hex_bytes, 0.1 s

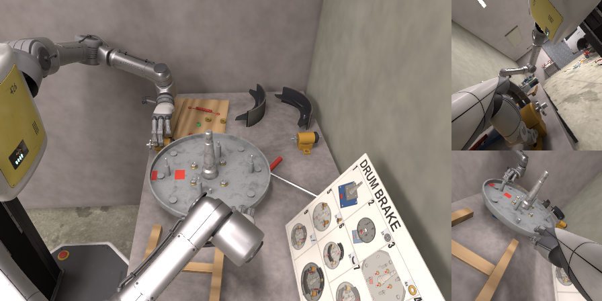R 23 725 471, 0 100 1, 12 -1 99, 39, tips 31 105 101, 29 155 105, 5 166 110, -19 156 105. L -227 754 916, 4 79 -61, -5 61 79, 54, tips 13 -16 134, 25 -86 136, 7 -86 135, -11 -43 71. Base. Camera 804, 0 65 76, 100 0 0

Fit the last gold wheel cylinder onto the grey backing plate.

8028047FE800800800A3E8008008008008008008008008008008008007EF8028077557F580878D800800800800800800800800800800800800800800800
